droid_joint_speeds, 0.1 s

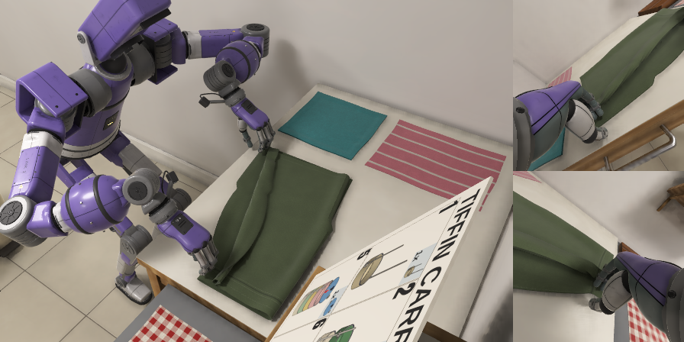R joints 95 57 -48 109 48 -75 43, 615 -259 849, 14 0 -99, 99 0 14, 24, tips 15 27 124, 21 67 125, 4 67 125, -13 67 122. L joints 116 55 -76 137 47 -90 78, 490 141 849, 10 0 -99, -99 0 -10, 24, tips 14 -27 124, 21 -66 125, 4 -67 125, -12 -67 122. Torso joints 256. Base. Camera 1114 -729 1744, -43 60 -68, 83 56 -3

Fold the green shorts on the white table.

[-0.01, 0.06, 0.02, 0.07, 0.11, -0.09, 0.00, 0.75, 0.000, 0.000, 0.000, 0.000, 0.000, 0.000, 0.000, 0.000, 0.000, 0.000, 0.000, 0.000, 0.01, 0.00, 0.03, 0.01, 0.16, -0.05, -0.01, 0.75, 0.000, 0.000, 0.000, 0.000, 0.000, 0.000, 0.000, 0.000, 0.000, 0.000, 0.000, 0.000, 0.001, 0.000, 0.000, 0.00]
